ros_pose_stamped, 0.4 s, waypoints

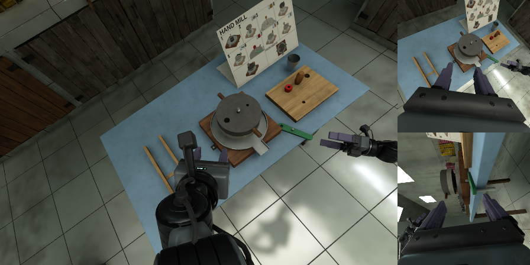R 298 -358 37, 100 9 -3, -2 -8 -100, 86. L 636 -28 442, 19 -65 -73, -96 -27 0, 50. Base. Camera 539 77 867, 31 -31 -90, -90 -39 -18
right_pose: {position: {x: 0.2982, y: -0.3579, z: 0.0374}, orientation: {x: -0.547, y: 0.463, z: -0.492, w: 0.495}}
right_gripper: {position: 0.0858}
left_pose: {position: {x: 0.6364, y: -0.0275, z: 0.4416}, orientation: {x: 0.743, y: -0.561, z: 0.293, w: 0.218}}
left_gripper: {position: 0.0495}
base: {forward: 0.0000, left: 0.0000, turn_left: 0.000}

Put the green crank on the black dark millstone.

right_pose: {position: {x: 0.3032, y: -0.3634, z: -0.0229}, orientation: {x: -0.513, y: 0.490, z: -0.488, w: 0.508}}
left_pose: {position: {x: 0.6367, y: -0.0269, z: 0.4420}, orientation: {x: 0.743, y: -0.561, z: 0.293, w: 0.218}}
base: {forward: 0.0000, left: 0.0001, turn_left: 0.000}
